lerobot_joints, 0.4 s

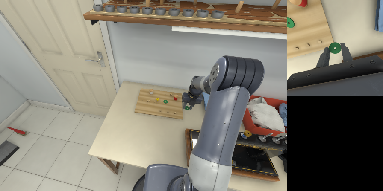R joints 4 48 81 0 51 -6, 552 -31 105, 0 0 -100, 4 -100 0, 33. Torso joints 542. Base. Camera 19 169 766, 65 13 -74, 20 -98 0
{"j1.pos": 3.6, "j2.pos": 47.7, "j3.pos": 81.3, "j4.pos": 0.1, "j5.pos": 50.7, "j6.pos": -5.8, "grip.pos": 30, "t1.pos": 542.0, "forward.pos": 0.0, "left.pos": 0.0, "turn_left.pos": 0.0}

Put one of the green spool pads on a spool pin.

{"j1.pos": 12.2, "j2.pos": 37.0, "j3.pos": 89.1, "j4.pos": -0.2, "j5.pos": 53.8, "j6.pos": -14.2, "grip.pos": 24, "t1.pos": 542.0, "forward.pos": 0.0, "left.pos": 0.0, "turn_left.pos": 0.0}
